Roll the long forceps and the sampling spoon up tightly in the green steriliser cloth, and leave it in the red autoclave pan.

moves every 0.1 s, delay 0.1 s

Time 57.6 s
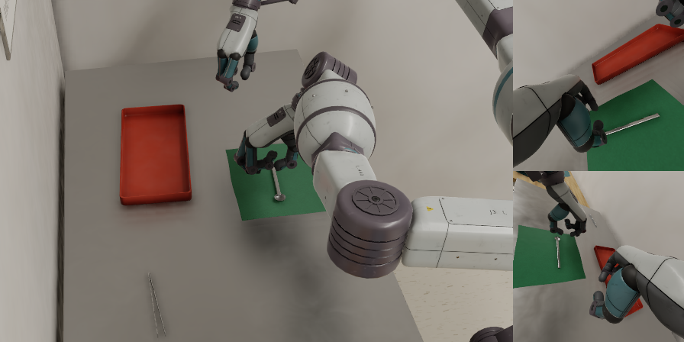C537 R489749659500600500449500414013t524535633i526582635m509554593e606689712 L504766596500600500597500524013t524465633i526419635m509446593e542708489

L469499451e507501456
L469499452e508501459
L469498453e509500462
L470500453e510502462
L469499452500501501500e511502463
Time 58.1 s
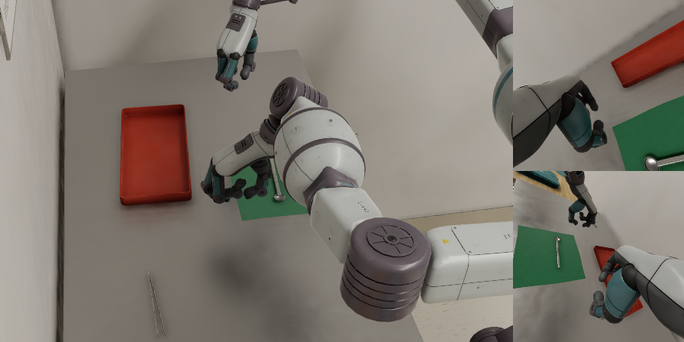C537 R488749659499600500449500414013t524535633i526582635m509554593e606689712 L488765572501600500597499524013t524465633i526419635m509446593e545709468

L469499452e511500467
L469498452
L469498452500500500500
L470498452
L470498453e511501476
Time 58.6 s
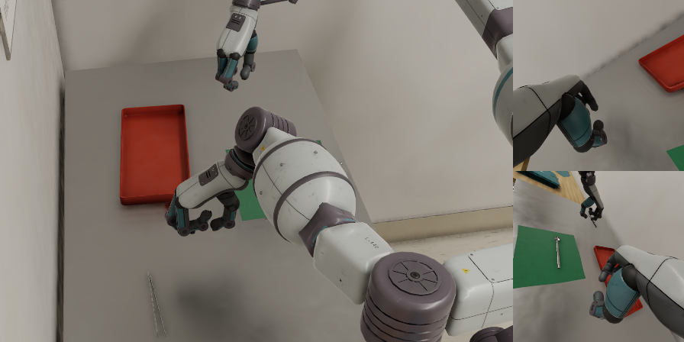C537 R488749659499600500449500414013t524535633i526582635m509554593e606689712 L473764548501600500597499523013t524465633i526419635m509446593e551710451

L470499453e512500476
L469499452e510501480
L470501453e509505482
L472506457e507506486
L476512463
